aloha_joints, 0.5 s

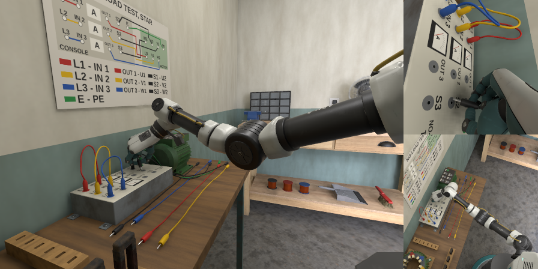R joints 64 31 50 46 -71 -80, 698 -495 81, 41 -31 -86, 64 77 3, 0, tips 17 35 105, 19 55 107, 6 44 64, -10 41 57, -22 41 52. Torso joints 246. Base. Camera 291 123 306, 25 -95 -17, -97 -25 -2
[1.124, 0.545, 0.880, 0.801, -1.247, -1.400, 0.00, 0.017, 0.035, 0.105, 0.019, 0.055, 0.107, 0.006, 0.044, 0.064, -0.010, 0.041, 0.057, -0.022, 0.041, 0.052, 0.246, 0.000, 0.000, 0.000]

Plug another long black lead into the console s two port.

[1.124, 0.545, 0.879, 0.802, -1.247, -1.400, 0.10, 0.017, 0.028, 0.107, 0.018, 0.064, 0.107, 0.006, 0.044, 0.070, -0.010, 0.040, 0.061, -0.021, 0.039, 0.055, 0.246, 0.000, 0.000, 0.000]
